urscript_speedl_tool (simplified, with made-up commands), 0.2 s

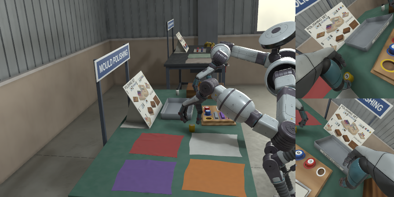R 350 607 1939, 0 100 0, -100 0 2, 48, tips 21 24 153, 30 92 154, 6 92 154. L 217 664 1565, 0 100 0, 82 0 -57, 54, tips 21 -21 153, 30 -95 154, 6 -95 155. Base. Camera 733, -2 31 95, 100 6 0

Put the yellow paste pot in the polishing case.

right: speedl(in_tool([0.000, 0.000, 0.000, 0.00, 0.00, 0.00]), a=5)
right: rq_move(152)
right: set_thumb([0.000, 0.000, 0.000])
right: set_index([0.000, 0.000, 0.000])
right: set_middle([0.000, 0.000, 0.000])
left: speedl(in_tool([0.000, 0.000, 0.025, 0.00, 0.00, 0.00]), a=5)
left: rq_move(140)
left: set_thumb([0.000, 0.000, 0.000])
left: set_index([0.000, 0.000, 0.000])
left: set_middle([0.000, 0.000, 0.000])
set_base([0.000, 0.000, 0.00])
